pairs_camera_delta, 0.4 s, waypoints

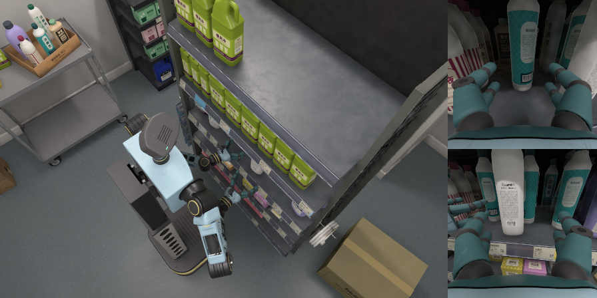R 115 165 1668, 69 -65 33, 72 59 -35, 111, tips 19 -63 131, 19 63 131, -19 63 131, -19 -63 131. L 92 -18 1778, 87 -45 21, 49 76 -43, 81, tips 19 49 131, 19 -49 131, -19 -49 131, -19 49 131. Base. Camera 1655, -3 -48 -88

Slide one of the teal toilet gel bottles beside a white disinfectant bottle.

R: position x=+0 y=+0 z=+0 index index_x=+0 index_y=-1 index_z=+1 middle middle_x=+0 middle_y=+0 middle_z=+0 | L: position x=+91 y=-47 z=+22 rotation rx=+0.2 ry=+2.2 rz=+4.6 grip=+1 thumb thumb_x=+0 thumb_y=+0 thumb_z=+0 index index_x=+0 index_y=+0 index_z=+0 middle middle_x=+0 middle_y=+0 middle_z=+0 ring ring_x=+0 ring_y=+0 ring_z=+0 | base forward=+0 left=+0 turn_left=+0.0
